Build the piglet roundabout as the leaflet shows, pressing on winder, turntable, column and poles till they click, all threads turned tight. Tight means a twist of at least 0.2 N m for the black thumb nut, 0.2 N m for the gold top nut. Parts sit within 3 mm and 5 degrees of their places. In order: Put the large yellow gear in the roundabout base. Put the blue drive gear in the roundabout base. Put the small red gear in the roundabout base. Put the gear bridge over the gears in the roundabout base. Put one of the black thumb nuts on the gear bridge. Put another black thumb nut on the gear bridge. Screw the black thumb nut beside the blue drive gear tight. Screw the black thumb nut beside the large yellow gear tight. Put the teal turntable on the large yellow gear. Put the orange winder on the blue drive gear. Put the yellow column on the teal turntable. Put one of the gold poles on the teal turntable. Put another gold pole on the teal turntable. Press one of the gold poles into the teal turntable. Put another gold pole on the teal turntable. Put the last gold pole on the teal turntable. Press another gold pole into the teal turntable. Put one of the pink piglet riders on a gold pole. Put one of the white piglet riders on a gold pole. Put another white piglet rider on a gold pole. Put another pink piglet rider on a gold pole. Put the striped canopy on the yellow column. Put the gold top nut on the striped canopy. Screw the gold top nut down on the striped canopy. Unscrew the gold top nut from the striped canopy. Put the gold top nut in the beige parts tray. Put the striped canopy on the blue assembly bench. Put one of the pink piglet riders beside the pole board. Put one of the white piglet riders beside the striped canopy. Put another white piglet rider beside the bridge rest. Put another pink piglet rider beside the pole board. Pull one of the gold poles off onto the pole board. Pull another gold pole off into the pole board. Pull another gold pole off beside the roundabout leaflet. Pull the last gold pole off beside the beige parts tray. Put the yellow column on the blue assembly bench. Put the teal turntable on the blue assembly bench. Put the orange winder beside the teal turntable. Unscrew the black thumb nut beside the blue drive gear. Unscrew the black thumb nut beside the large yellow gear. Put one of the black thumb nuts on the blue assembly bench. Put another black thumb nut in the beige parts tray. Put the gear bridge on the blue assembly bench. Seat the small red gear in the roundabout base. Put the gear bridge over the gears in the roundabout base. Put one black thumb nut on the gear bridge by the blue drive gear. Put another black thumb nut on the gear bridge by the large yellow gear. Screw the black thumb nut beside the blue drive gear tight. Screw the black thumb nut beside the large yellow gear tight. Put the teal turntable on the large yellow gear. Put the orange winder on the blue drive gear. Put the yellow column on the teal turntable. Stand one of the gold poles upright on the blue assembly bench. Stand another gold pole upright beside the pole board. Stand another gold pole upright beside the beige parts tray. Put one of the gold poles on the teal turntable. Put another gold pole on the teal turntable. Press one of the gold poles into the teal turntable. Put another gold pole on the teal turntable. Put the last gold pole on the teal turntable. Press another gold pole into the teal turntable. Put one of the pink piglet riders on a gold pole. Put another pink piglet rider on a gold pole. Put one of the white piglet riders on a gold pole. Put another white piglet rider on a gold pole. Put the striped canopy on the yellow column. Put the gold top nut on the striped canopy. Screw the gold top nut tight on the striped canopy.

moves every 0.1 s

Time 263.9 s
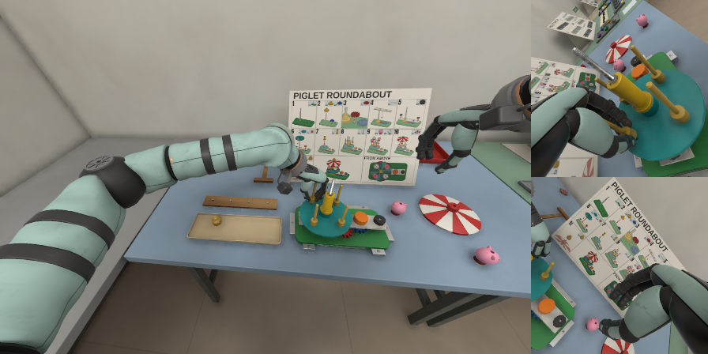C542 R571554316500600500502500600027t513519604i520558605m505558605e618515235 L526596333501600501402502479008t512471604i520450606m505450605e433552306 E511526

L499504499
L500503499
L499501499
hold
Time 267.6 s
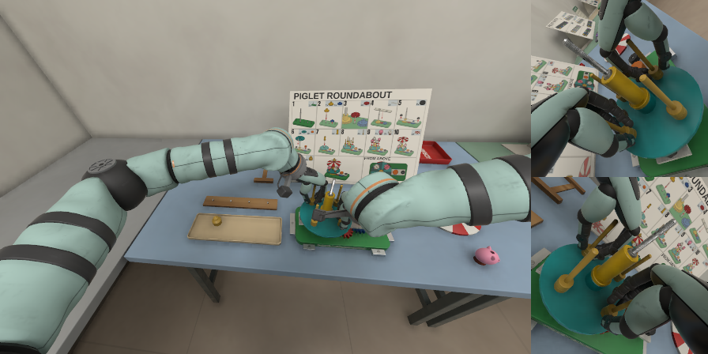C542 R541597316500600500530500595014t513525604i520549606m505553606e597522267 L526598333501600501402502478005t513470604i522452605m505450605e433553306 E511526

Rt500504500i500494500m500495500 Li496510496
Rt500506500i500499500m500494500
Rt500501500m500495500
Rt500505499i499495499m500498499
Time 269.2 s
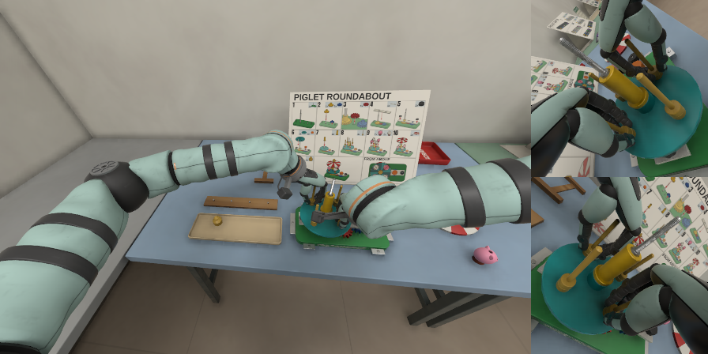C542 R541599317500600501530499595006t512529604i521545606m505548605e597524269 L527599334502600501402502478006t513470604i520452605m504450605e433554307 E511526

R500502499 L500503500
R500499499 L500500500
R500497499 L500497499
R500495499500501500500 L500495499500501501500
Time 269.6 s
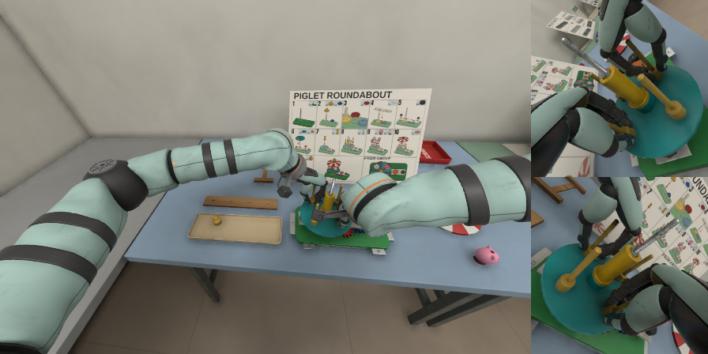C542 R541598316500600500530500595006t512528604i521545606m505548605e597523267 L526598333501600501402501479006t513470604i520451605m504450605e433553306 E511526

R500495499 L500495499
R500495498500501500500t503522491i496488495m500489495 L500495499500501500500t502478491i497512495
Rt504525489m500488494
R499499499t503518493i496490496m500491496 L500499499
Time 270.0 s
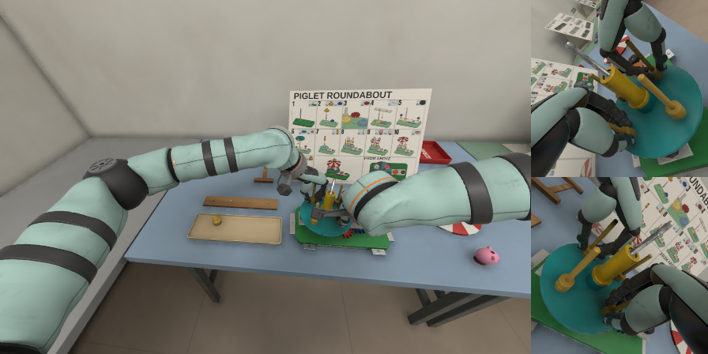C542 R541597316500600500532500595006t512528604i522546606m506549606e597522267 L526597333501600501402501480006t513470604i520451605m504450605e433553306 E511526

R499501499500501500500 L500501499500501500500
R499502499 L499502499
R500501499 L499501499
R500500499
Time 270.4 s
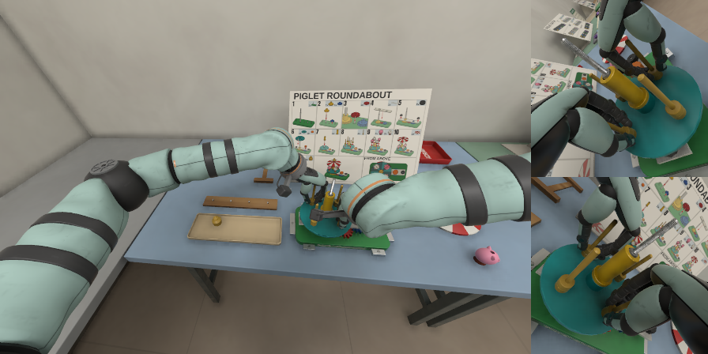C542 R541598316500600501532500595007t512528604i520546606m506549606e596522268 L526598333501600501402501481006t513470604i520451605m504450605e433554306 E511526

hold
Rt502518494
hold
Rt503519493m499490495
Rt501510497i499494498m499495498 Lt501489496i499506498m500506497
R500499499t500500499i501500500m500500501 Lt500499500i500501500m500501500
R500498499t500499500i500501500m500501500 L500498499t500501500i500499500m500499500
Rt500499500i499502500m501502500 Lt500501500i500498500m500498500
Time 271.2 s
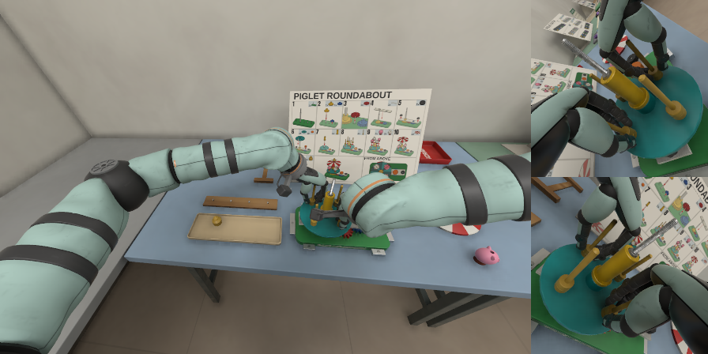C542 R541598316500600500532500595010t512526605i521548606m506550606e596522268 L526598333501600501402501481010t513472605i521450606m504449606e433554306 E511526

R500490499t500498500i499502500m500502499 L499491499t500502500i499498500m500498500
R500475498t500498500i499503500m500503500 L499478499t500502500i500497500m500497500
R499463498t501493500i499511499m500508500 L499467498t500508500i500492500m500492500
R499458498t501488500i500515499m500512500 L499461497i500493500m501494500
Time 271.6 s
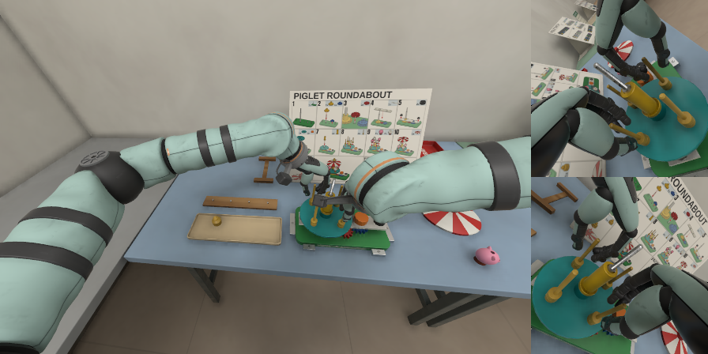C542 R541586316500600501532500595020t512522605i520554606m506555606e597517264 L526588333501600501402501481020t512476605i521444606m504443605e433549306 E511526

R508464497500498500500t501484500i500518499m500516500 L495463502500499500500
R522478495500494500500i500514500m500514500 L489469509500497500500
R536493492500491500500t500493500 L480478516500495500500
R545505490500489500500e539514464 L471489525500493500500
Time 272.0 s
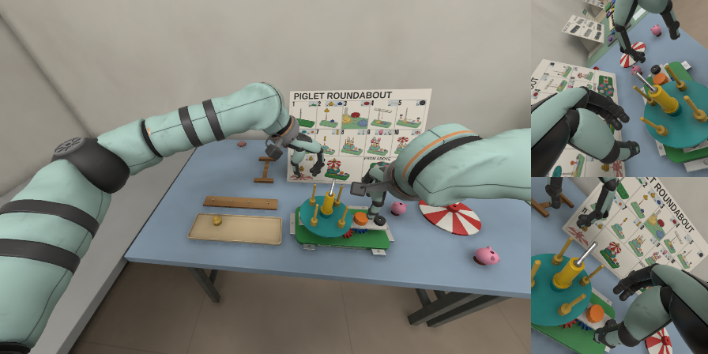C542 R552579313499600501523499597050t513508605i520570606m506570606e607515254 L519576339501600501403501475026t512480605i520441606m505441606e430542306 E511526

R549511488500488500500e538518459 L465495530500492501500
R550511488500488500500 L463497530500492501500
R550511488500488499500 L463498530500491501500
R549512488499488499500 L463498531500491501500
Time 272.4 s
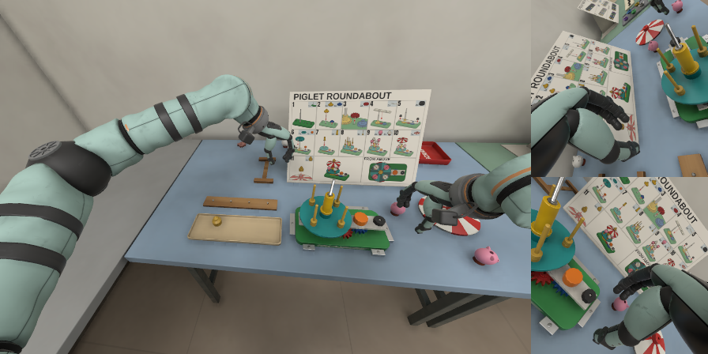C542 R574585309499600501504499600051t513508605i520571606m506571606e622523234 L503576353500600500407500463026t512480605i520441606m505441606e423542304 E511526

R549511488499488500500 L464497530500492500500
R550511488500488500500 L468498526500492500500
R550511488500487499500 L477498518500494501500
R549512488500487499500 L489498508
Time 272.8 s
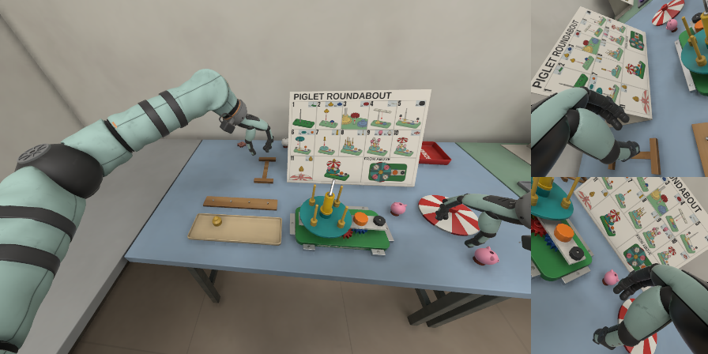C542 R597591303499600500485500599051t513508605i520571606m506571606e628528215 L492576364500600500411500454026t512480605i520441606m505441606e419543303 E511526

R550512488500488500500
R550511488500488500500
R542512490501489499500
R530515493500492499500
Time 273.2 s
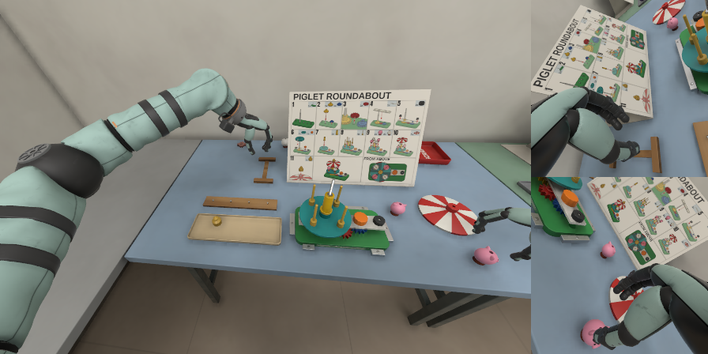C542 R617597299499600501469499595051t513508605i520571606m506571606e628529208 L492576364499600500411499454026t512480605i520441606m505441606e419543304 E511526

R517512496500495499500
R506505498
hold
hold
hold
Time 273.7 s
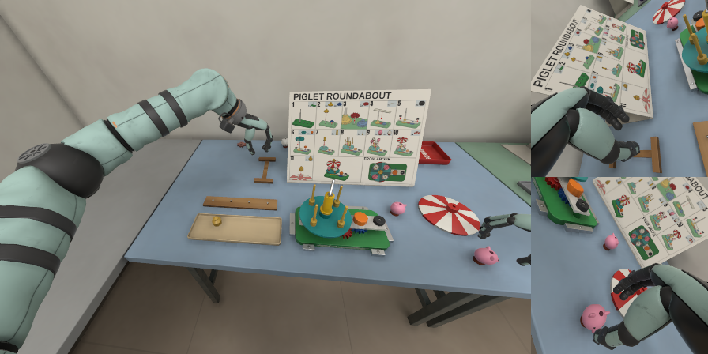C542 R620600298499600500466499594051t513508605i520571606m506571606e629530208 L492576364499600500411499454026t512480605i520441606m505441606e419543304 E511526

hold
R498498499
R497498499
hold
hold
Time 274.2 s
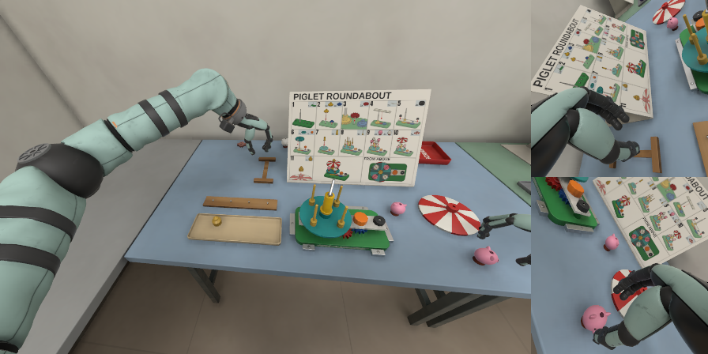C542 R619600298499600500466499594051t513508605i520571606m506571606e629530208 L492576364499600500411499454026t512480605i520441606m505441606e419543303 E511526

hold
R499506500499499499500
R499515501
R500518501
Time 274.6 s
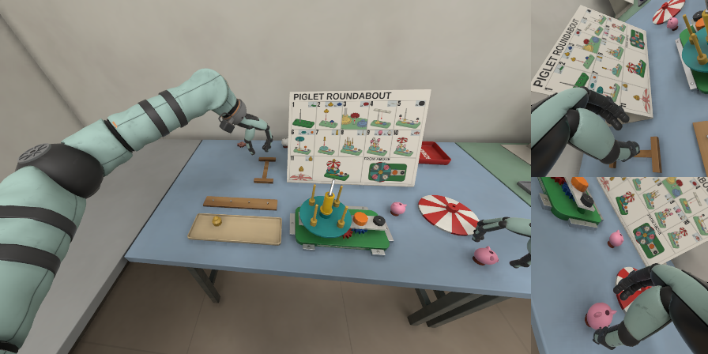C542 R619605299500600499465501594051t513508605i520571606m506571606e629531210 L492576364499600500411499454026t512480605i520441606m505441606e419543304 E511526

R499518500
R499514499
R499510499
R499504499
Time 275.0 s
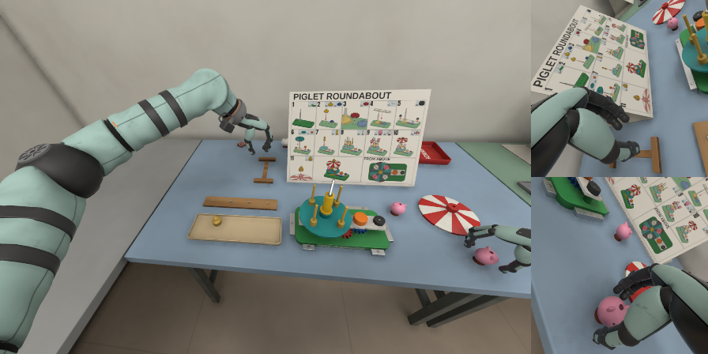C542 R619611299500600499465501594051t513508605i520571606m506571606e629532213 L492576364499600500411499454026t512480605i520441606m505441606e419543303 E511526

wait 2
R499498499t500503500i500498500m499497500
Rt500505500i500496500m499495500
Ri500496500m500495500
Rt500505500i500496500m500494500
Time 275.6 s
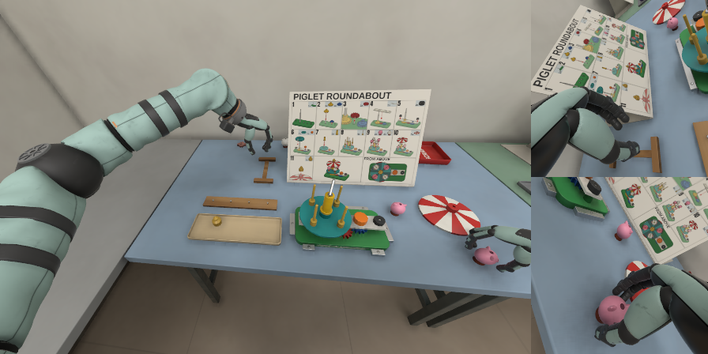C542 R619611299500600499465501594043t513512605i520567606m505566606e629533213 L492576364499600500411499454026t512480605i520441606m505441606e419543303 E511526

Rt500504500i500495500m500494500
Rt500504500i500495500m500494500
Rt500504500i500494500m500494500
Rt500504500i500494500m500494500
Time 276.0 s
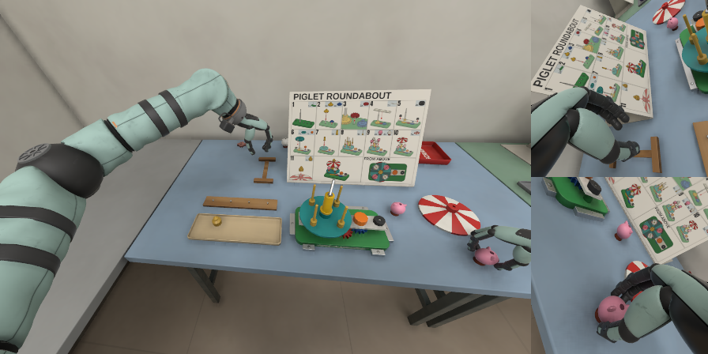C542 R620611299500600499465501594032t513516605i520561606m505559606e629533213 L492576364499600500411499454026t512480605i520441606m505441606e419543303 E511526

Rt500505500i500494500m500494500
Rt500500499i500494500m500499500
Rt500502499i500498499m500498499
Rt500508499i500497499m500496498
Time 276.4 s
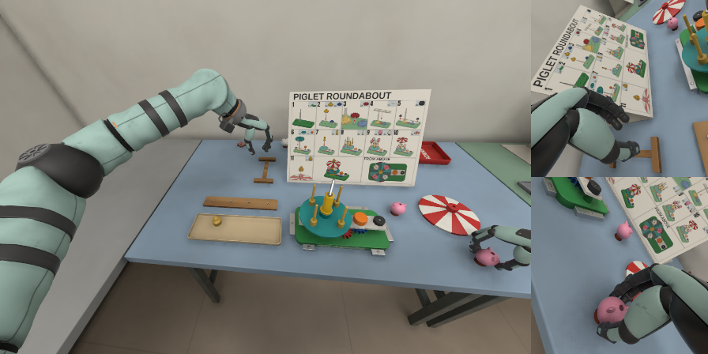C542 R620611299500600499465501594029t513515604i520557606m505557606e629533213 L492576364499600500411499454026t512480605i520441606m505441606e419543303 E511526

Rt501512498i499497499m500495498
Rt501510499m500496499
hold
Re502507500
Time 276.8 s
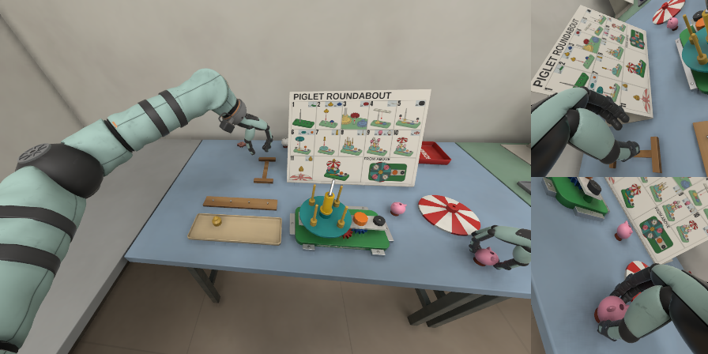C542 R619611299500600500465500594028t513517605i520558606m505557606e629533213 L492576364499600500411499454026t512480605i520441606m505441606e419543303 E511526

Ri500496499
Re502509499
Ri500495499m500495498 Le503498501
Re502509500
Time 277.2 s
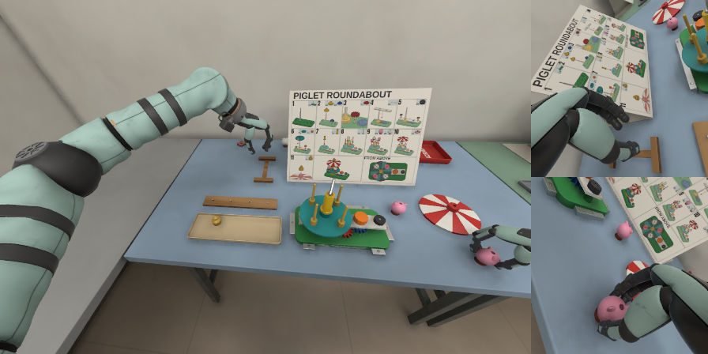C542 R619610299500600500465500594028t513517605i520558605m505557606e630535211 L492575364499600500411499454026t512480605i520441606m505441606e419542303 E511526

Rt500509498e503513498
hold
R499489499e501506497
R498476499e499497496
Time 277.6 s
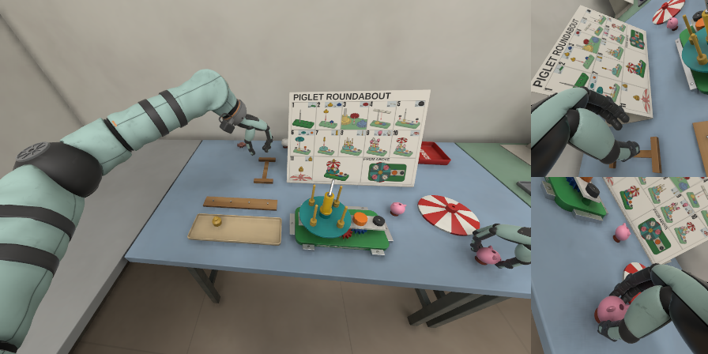C542 R619608299500600499465501594028t513517604i520557605m506557605e630538210 L492576364499600500411499454026t512480605i520441606m505441606e419542303 E511526

R488468497500502500500
R474465494500503500500
R462469491500504500500
R456474489500505500500
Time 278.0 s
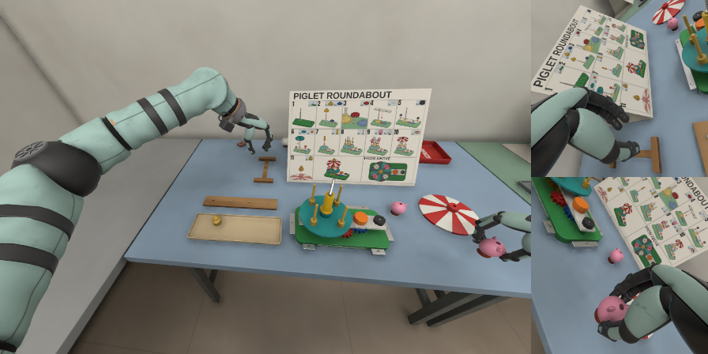C542 R607595296501600500471501596028t512517604i520557605m506557605e629530206 L492575364499600500411499454026t512480605i520441606m505441606e419542303 E511526

R453477489500506500500
R452478489500506501500 L499499499
R452478489500506501500
R452477489500506501500t502509499
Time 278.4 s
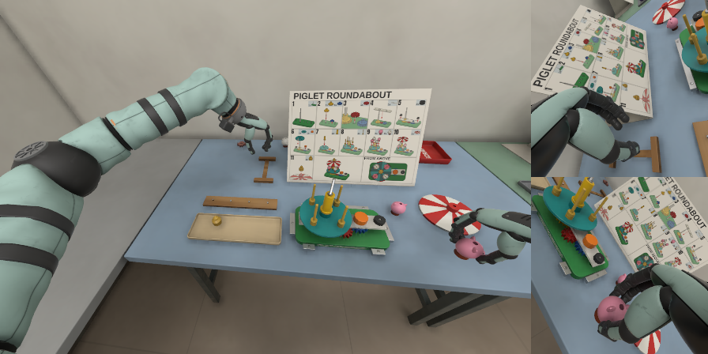C542 R586585292501600500480500598028t513517604i520557605m506557605e628528205 L492575364499600500411499454026t512480605i520441606m505441606e419542303 E511526

R453477489500506501500
R453478489499506501500
R458480491499505501500
R466484493500504500500
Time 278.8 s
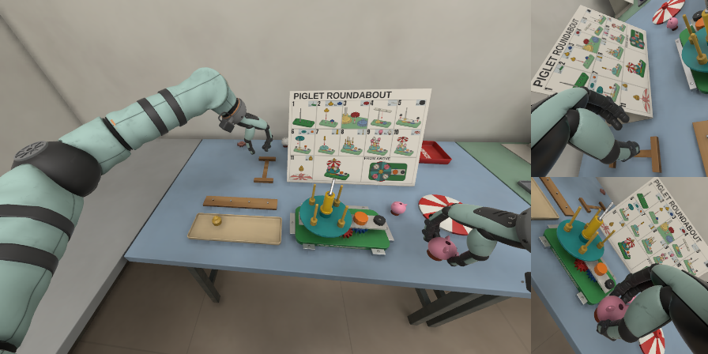C542 R567577288500600500488500599028t514517605i520558606m506557605e629534217 L492575364499600500411499454026t512480605i520441606m505441606e419542303 E511526

R468487493499503500500e496532548
R466486496499504501500e488551565
R460485503500506501500e476530572
R455486512500507500500e466499569
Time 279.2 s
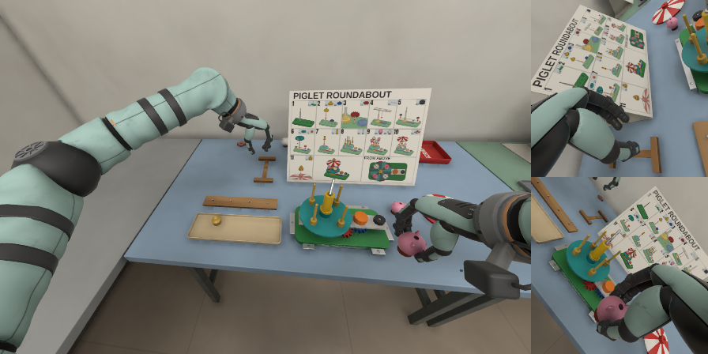C542 R551571288500600499495501600028t514517605i520558606m506557605e624547242 L492575364499600500411499454026t512480605i520441606m505441606e419542303 E511526

R455490522500507499500e461487560
R458494530500507500500t500510498m500496499e459489550
R464499536500506501500e463496539
R470502540500506501500e464505533
